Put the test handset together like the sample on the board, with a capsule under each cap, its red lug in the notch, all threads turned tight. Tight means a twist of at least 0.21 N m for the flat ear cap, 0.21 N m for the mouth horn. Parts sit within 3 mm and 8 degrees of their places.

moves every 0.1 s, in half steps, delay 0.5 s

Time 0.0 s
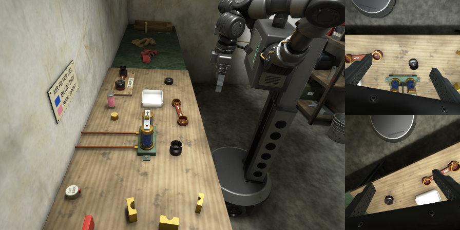C537 R573606535500600500483500401110e584518597 L555606442500600500483500401110e607523407

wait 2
L499500497502500501500
L498500495504500502500
L498500490505502503500
L496502485509502504500
L495504482513502506500e525524472
L493506479513504509500e528528469
L491506478515506510500e528536465
L492510476517506511500e527550458
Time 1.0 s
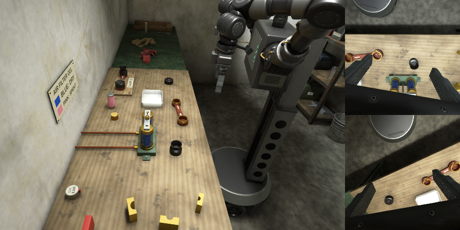C537 R573606535500600500483500401110e584518597 L554606441499600502482502402110e608525405

L490516475519508511500e526558455
L487520476521510512500e525566454
L483526480522512515500e522572455
L478530485522516515500e515580456
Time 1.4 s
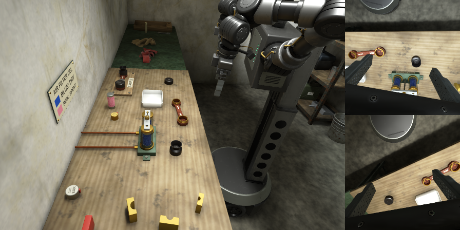C537 R573606535500600500483500401110e584518597 L553607437494599512479511403110e613531398

L476536490523518516500e505588458
L471540499522522518500e497594461
L466544510522524520500e487596467
L462546519521528521500e472600475
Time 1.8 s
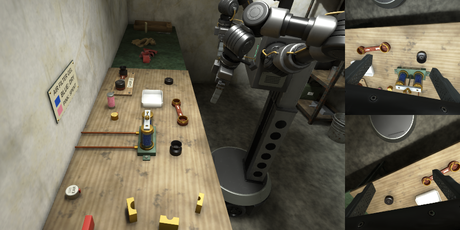C537 R573606535500600500483500401110e584518597 L550611432487595527471523407110e619544389

L456546532520532523500e462596481
L449544544517536524500e448592488
L448544557514538525500e433586501
L444538568510542525500e420578508
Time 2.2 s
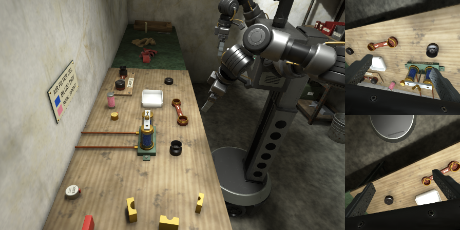C537 R573606535500600500483500401110e584518597 L544619432481587545454533417110e618563381

L442532578506544528500e412564517
L442528585504546529500e407550526
L442518592500548531500e402532537
L443510593495550533500e398510544
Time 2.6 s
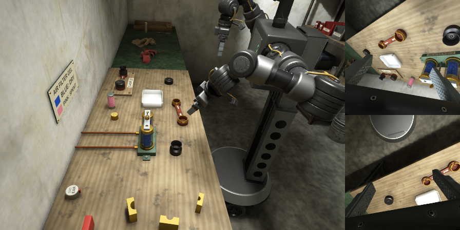C537 R573606535500600500483500401110e584518597 L535628440480577561430533436110e608583379

L449506591490550533500e400492549
L454502589486550533500e403482557
L460502581482550531500e408466560
L467504566478548527500e416452561
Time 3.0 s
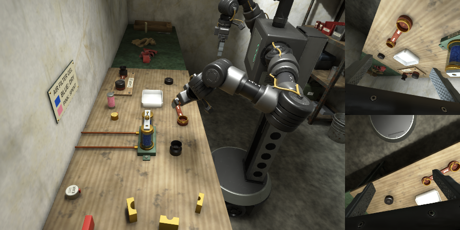C537 R573606535500600500483500401110e584518597 L523634457487571569408518465110e588593384

L474506545476544522500e431442560
L480508528472540517500e441432560
L485510508470534512500e455430556
L488506492469528509500e464432556
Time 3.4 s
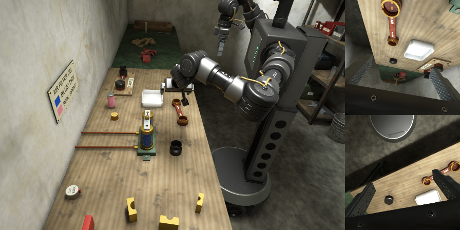C537 R573606535500600500483500401110e584518597 L513635475495575566400494500110e568590395

L488502479468524507500e476428548
L487498467468520507500e481432548
L485490462469518505500e490432544
L485484457471514506500e496434540
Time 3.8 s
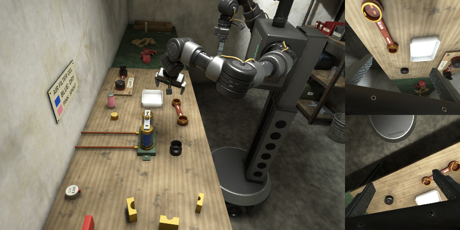C537 R573606535500600500483500401110e584518597 L508637482502586550406485531110e555577408

L484480454473510505500e500440536
L484476454475508506500e502446532
L486474455478508505500e506452529
L489472459480506504500e507456526
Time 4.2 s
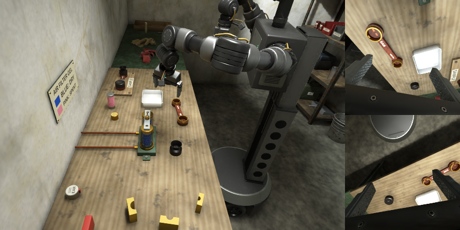C537 R573606535500600500483500401110e584518597 L505636476505595530413489548110e551563417

L492474462482504505500e506462523
L493478470485502504500e506468519
L494482475489502504500e506476514
L495486482493502501500
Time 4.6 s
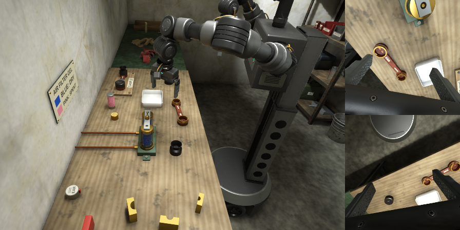C537 R573606535500600500483500401110e584518597 L502632467503599513417495555110e552551424

L498492490496500500500
hold
hold
hold
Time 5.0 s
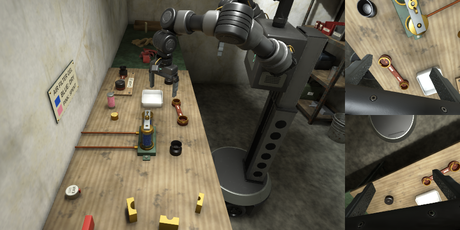C537 R573606535500600500483500401110e584518597 L500627460500600502418499558110e553545428

B502500503
B507500511
B514500524
L497502496 B521501537
B528501548
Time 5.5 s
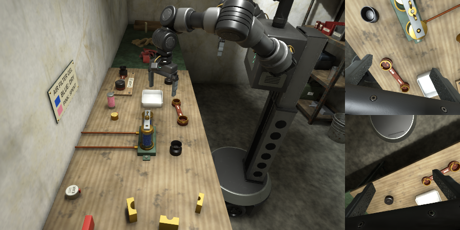C537 R573606535500600500483500401110e584518597 L500626458500600500418500558110e553544429

B534502558
R497500496 L499502497 B539502565
B542503572
R501500498 L501500498 B545503575
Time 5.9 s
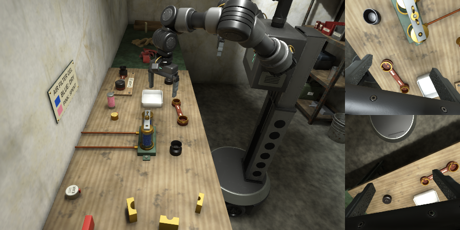C537 R570606533500600500488500401110e575518594 L500626453500600500416500554110e555544423

B546503579
B546503577
B545503577
B542503571
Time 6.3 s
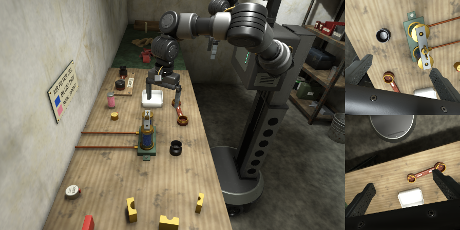C537 R556606519500600500505500400110e549518579 L502626428500600500408500538110e562544408

B538503565
B534502558
B528502546
L500498504 B522501535
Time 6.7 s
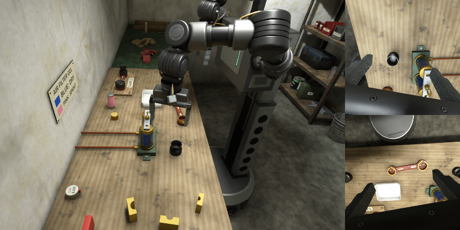C537 R542606498500600500528500404110e522518555 L511626397500600500401500516110e573544392

B514501523
B506501511
R501498507 L500496504
L500496504
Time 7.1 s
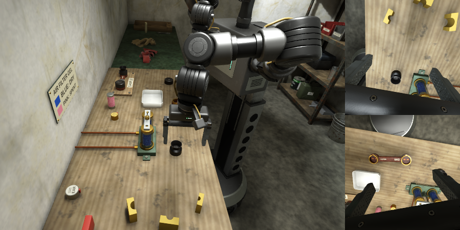C537 R535606479500600500546500411110e505518534 L523626374500600500400500497110e585544381

hold
hold
hold
hold
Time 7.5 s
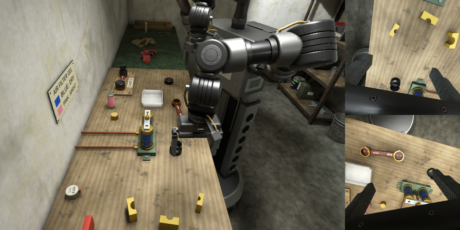C537 R533606473500600500551500414110e502518528 L527626367500600500400500491110e587544379

hold
hold
hold
hold
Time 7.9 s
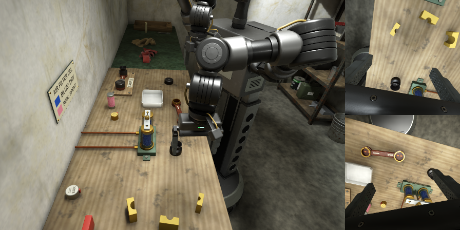C537 R533606474500600500551500414110e502518528 L527626368500600500400500491110e587544379

R482512500500514500460 B500500500
R461524503500530500460
R435540506500550500460
R414552507500564500460
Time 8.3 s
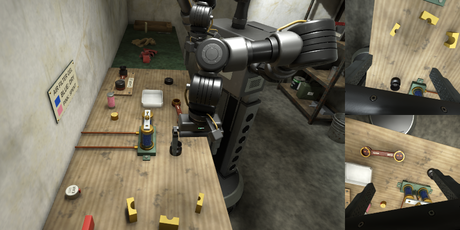C537 R533606474500600500551500414110e502518528 L527626368500600500400500491110e587544379

R398564508500576500500
R389570508500584500500
R387572507499588502500
R387574507499588502500
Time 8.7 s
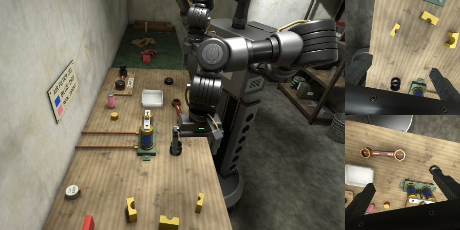C537 R528609474500600500538500408100e496522529 L527626368500600500400500491110e587544379

R386574509499588502500e443562517
R386576511500590500500e446564518
R386574509500590500500
R387576507499590502500
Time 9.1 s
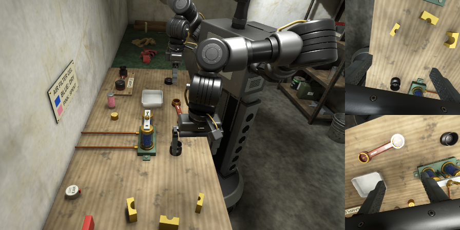C537 R507623475501600500483500401068e482534531 L527626368500600500400500491110e587544379

R387576507499588502500
R387578507499588502500
R390578506499588502500
R395580506499588502500
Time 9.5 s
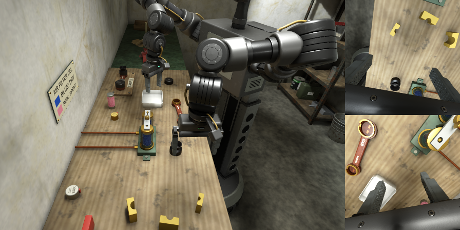C537 R484638477501600500428501431068e471547534 L527626368500600500400500491110e587544379

R406576505499578502500
R425566503499566502500
R449552499499548502500
R471538499499534502500
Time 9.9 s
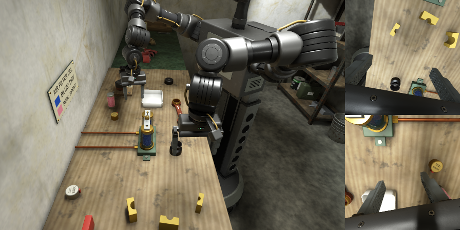C537 R461654479501600500401501486068e463563536 L527626368500600500400500491110e587544379

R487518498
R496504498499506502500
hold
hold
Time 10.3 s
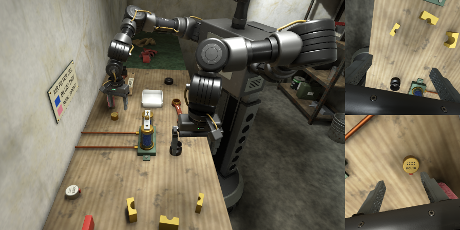C537 R443669480501600500408501539068e460577534 L527626368500600500400500491110e587544379

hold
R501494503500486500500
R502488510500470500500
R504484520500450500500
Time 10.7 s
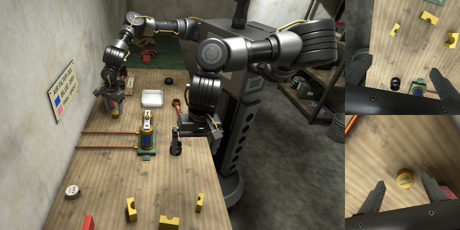C537 R441673480500600500413500548068e460579533 L527626368500600500400500491110e587544379

R505486531500436500500
R507492539500424500500e495462533
R508498546500418500500e490474542
R508504542500422500500e489490541
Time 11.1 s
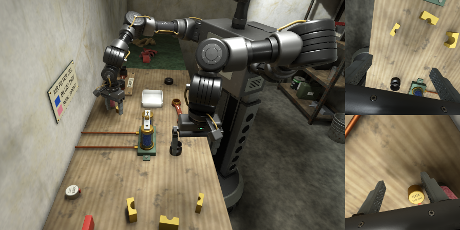C537 R441672480500600500410500543068e460578534 L527626368500600500400500491110e587544379

R506510534501434498500e490504529
R504512520501450498500e497500512
R502512510500466500500
R501508503500482500500
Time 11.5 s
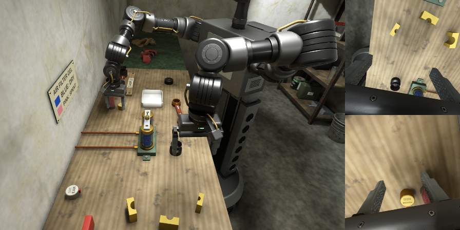C537 R442670487500600500400500497068e459572541 L527626368500600500400500491110e587544379

hold
hold
hold
R503500513
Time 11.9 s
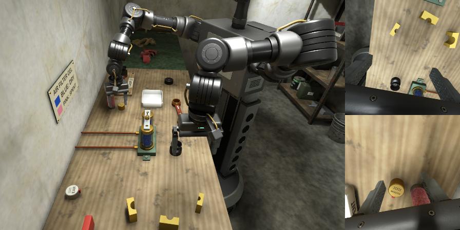C537 R443672493500600500410500455068e457572545 L527626368500600500400500491110e587544379

R506502523e491508527
R507502530e489512537
R505504531500502500500e490512535
R503502530
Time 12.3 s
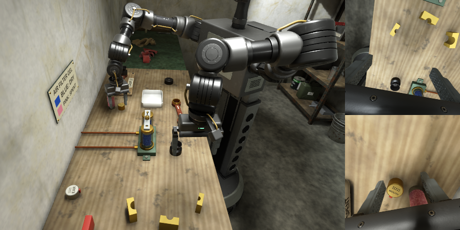C537 R443673493500600500413500451068e457572545 L527626368500600500400500491110e587544379

R505504527500500500486
R505514518500500500500
R501522507
R499522502
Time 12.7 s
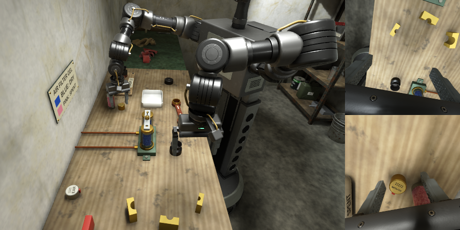C537 R444673498500600500413500451068e456574551 L527626368500600500400500491110e587544379

R500516500
hold
hold
R500498500500500500472
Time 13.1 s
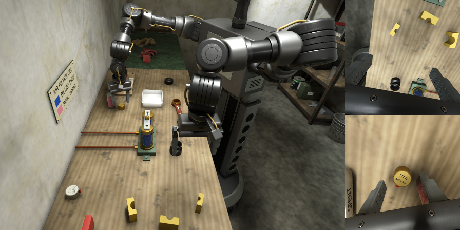C537 R445675502500600500412500452054e455575554 L527626368500600500400500491110e587544379

hold
hold
hold
hold
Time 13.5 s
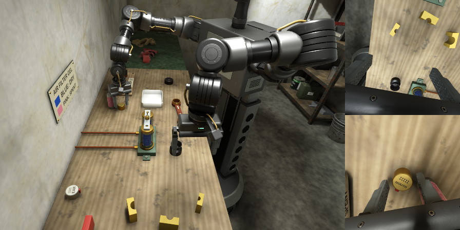C537 R445678502500600500412500452054e454577554 L527626368500600500400500491110e587544379

hold
R515488501 L508504497
R535474502 L518508491
R557456501 L529512485
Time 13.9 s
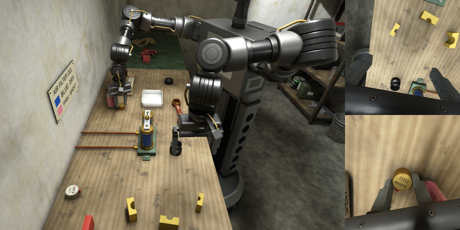C537 R445678502500600500412500452036e455576554 L527626368500600500400500491110e587544379

R573444500 L537514480
R576440499 L539514479
R571446501 L536514482
R553460501 L525512486
R537472502 L516508490
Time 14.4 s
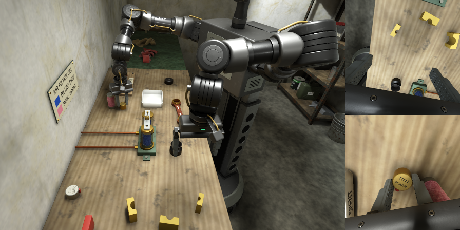C537 R449675503500600500412500452036e455573556 L529627367500600500400500491110e590545378

R519486503 L509504495
hold
R500500500
hold
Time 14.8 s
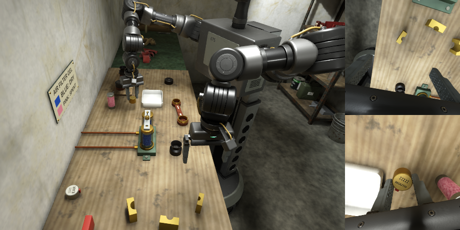C537 R464663502500600500412500452036e456566557 L537630363500600500400500491110e596547375

hold
B501500497
B503500488
B506500474
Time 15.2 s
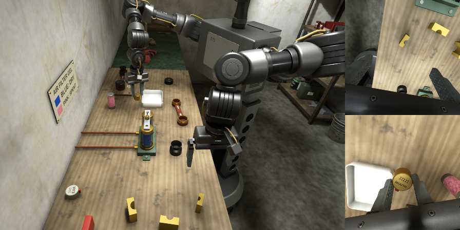C537 R467661503500600500412500452036e457564557 L538631362500600500400500491110e597547375

L495500502 B509500459
R496502505 B512499446
L494498504 B514499437
L496498505 B516499431
B517499426
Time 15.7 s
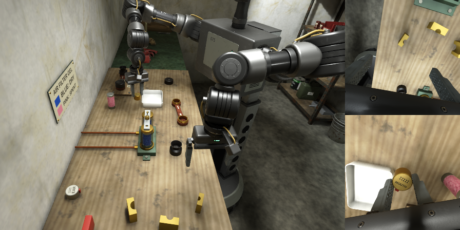C537 R466661505500600500411500454036e457564560 L535631362500600500400500493110e591547374

R502498501 L500500500 B517499423
B517499423
B517499426
B516499432
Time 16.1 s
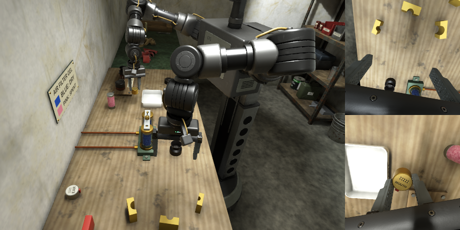C537 R460661524500600500405500469036e461564582 L504631372500600500400500510110e559547375

B514499439
B511499451
B509499463
R502498496 L504498497 B506500478
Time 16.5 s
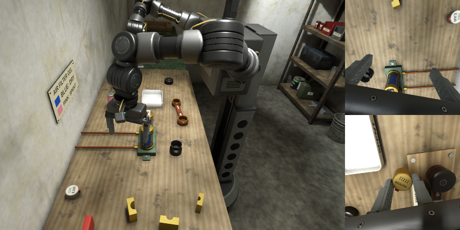C537 R457661551500600500400500490036e470564608 L466631393500600500405500531110e521547384

L504500495 B503500491
R500498496 L505500494
hold
hold
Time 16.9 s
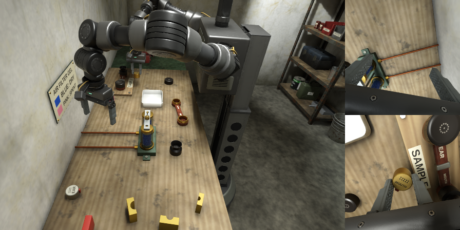C537 R459661572500600500400500507036e480564623 L441631415500600500412500547110e496547394

hold
hold
hold
hold
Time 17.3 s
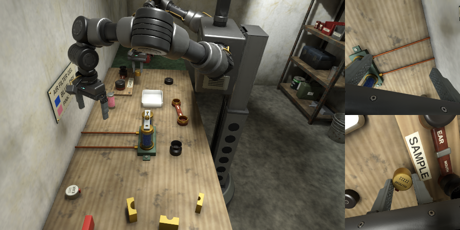C537 R459661574500600500401500510036e481564625 L437631418500600500413500549110e493547395

hold
L512504486500500500464
L522512469
L534522445
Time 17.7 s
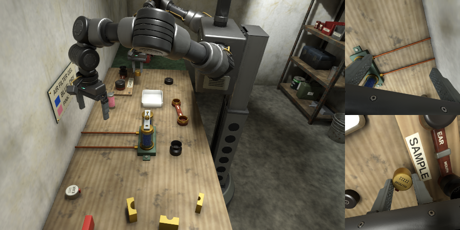C537 R459661575500600500400500510036e481564625 L438631418500600500413500549110e494547395

L537530429
L534542412
L523550402
L505558400
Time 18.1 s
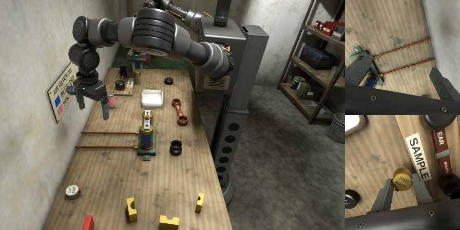C537 R459661574500600500400500510036e481564625 L439631416500600500413500549103e496548392

L488564403e501558476
L472568408e481564489
L460572414e465564503
L447574423e447562521
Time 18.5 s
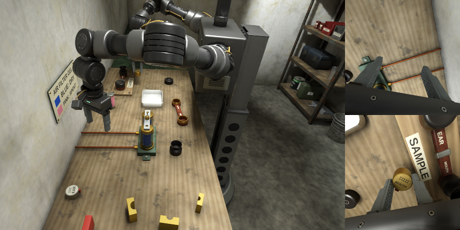C537 R459661574500600500400500510036e481564625 L446638401500600500413500549074e503556382

L440574432e433568536
L443568448e431568544
L451562460
L464550478
